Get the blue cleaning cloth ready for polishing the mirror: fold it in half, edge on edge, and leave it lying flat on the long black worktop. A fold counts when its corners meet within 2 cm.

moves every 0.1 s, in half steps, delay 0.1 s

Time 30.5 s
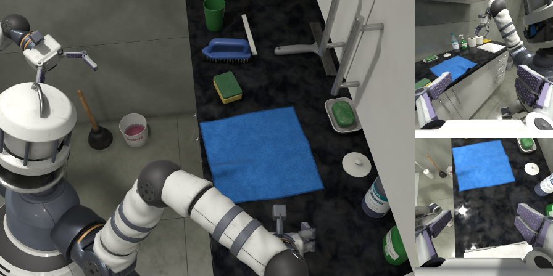C558 R532721329504581558600499496120e477679337 L415707422572525435433503426120e315725449

hold
R503502501
R510506507497504499500
R524514516495512498500e493500510
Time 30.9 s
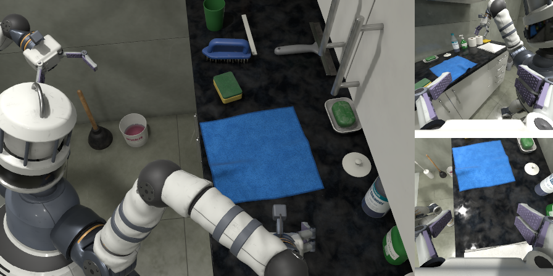C558 R532721329504581558600499496120e477679337 L415707422572525435433503426120e315725449

R540520531492520497500e488498516
R554526544490528493500e484498522
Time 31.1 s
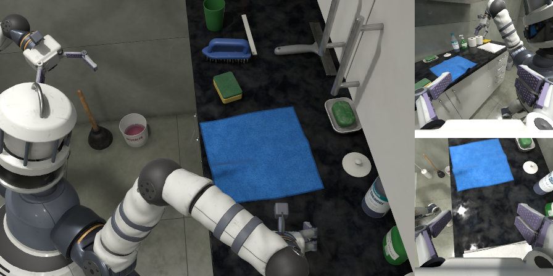C558 R534722330506582557600498492120e477679338 L415707422572525435433503426120e315725449

R569530557490536491500e481498530
R577534571493546488500e475500537
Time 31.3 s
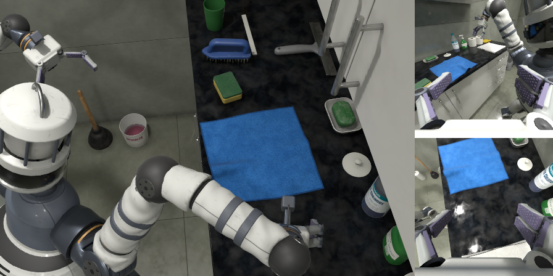C558 R539724334512584554599497484120e476679340 L415707422572525435433503426120e315724449

R581532585496552486500e470500541
R579530596501558482500e465502546
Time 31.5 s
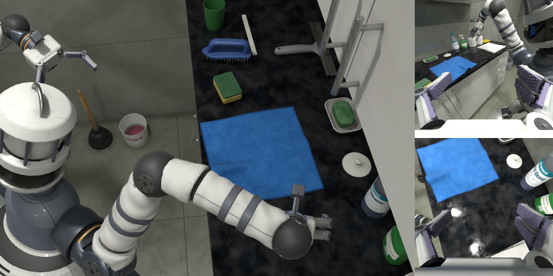C558 R546728341521585549595493470120e474679344 L415707422572525435433503426120e315724449

R575526607506562480500e460502548
R562524612512562477500e456506550
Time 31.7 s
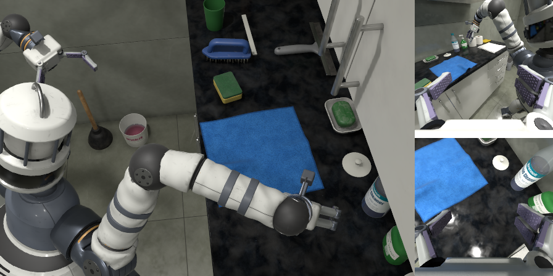C558 R554731350534584543587489453120e471679348 L415707422572525435433503426120e315724449

R549520616518562477500e454508549
R533518614524560474500e453508547
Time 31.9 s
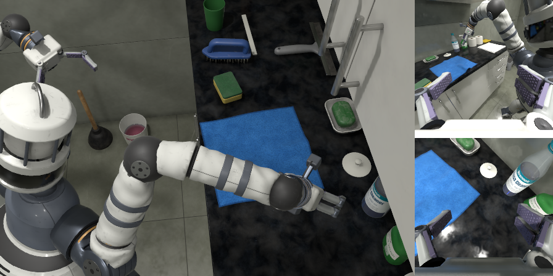C558 R561734361548580537575485435120e468680353 L415707422572525435433503426120e315724449

R518514606528556475500e455508542
R503512597529550476500e458510538
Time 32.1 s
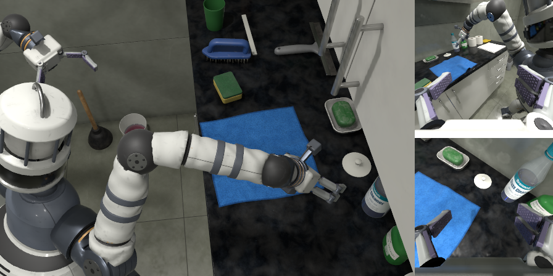C558 R565736375564571530554486417120e462682359 L415707422572525435433503426120e315724449

R493512584530542478500e462512532
R485508570528534479500e466510526
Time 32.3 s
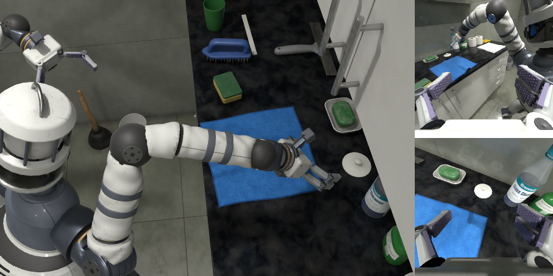C558 R566738382571565526542490410120e460682362 L415707422572525435433503426120e315724449

R482506554523526483500e473506518
R483504540518518486500e480504513
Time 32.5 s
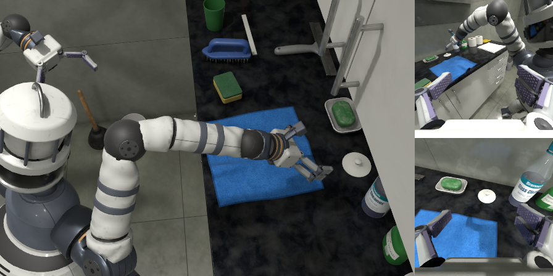C558 R564739389579557523530496405120e456684365 L415707422572525435433503426120e315725449

R488504527513512490500e488502507
R493504514e495502502
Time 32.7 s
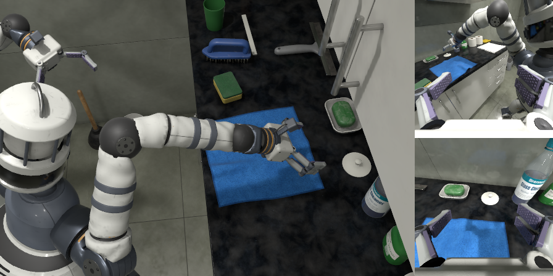C558 R563739393583552521523501403120e454684366 L415707422572525435433503426120e315724449

R498500505504502498500e499500498
Re501500497
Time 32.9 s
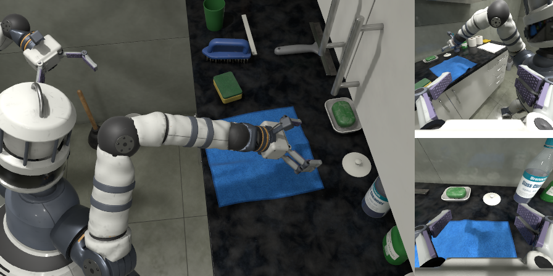C558 R562739395585549520521504402120e453685367 L415707422572525435433503426120e315724449

Re501498497
hold
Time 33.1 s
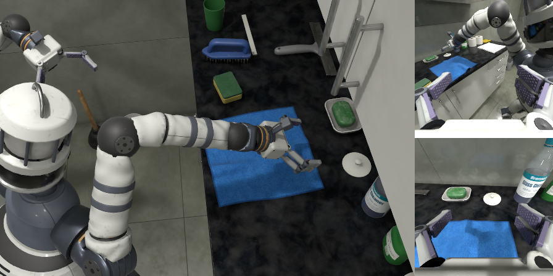C558 R562739395585549520520504402120e453685367 L415707422572525435433503426120e315725449

hold
R502504504
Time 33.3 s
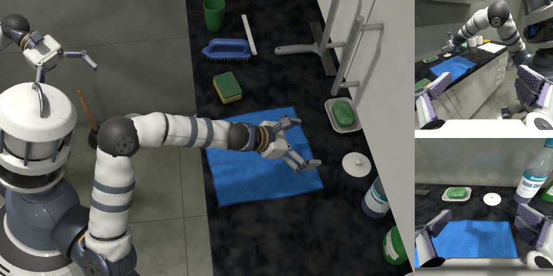C558 R562739395585549520520504402120e453685367 L415707422572525435433503426120e315725449

R505510507497498499500
R510520513497496499500
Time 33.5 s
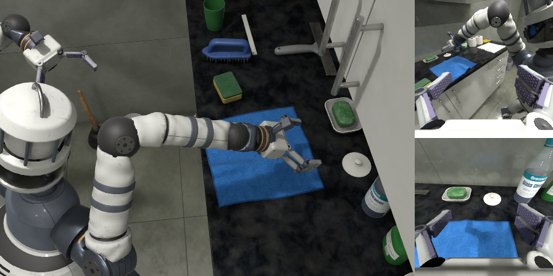C558 R562740395585549520521504402120e454685367 L415707422572525435433503426120e315725449

R515528520497496497500
R518530525497496497500e569490454
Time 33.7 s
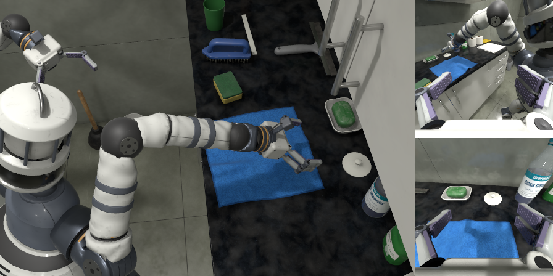C558 R563742396585549520522503402120e456684365 L415707422572525435433503426120e315725449

R513528525497498497500e586490436
R511520519496502500500e596492421
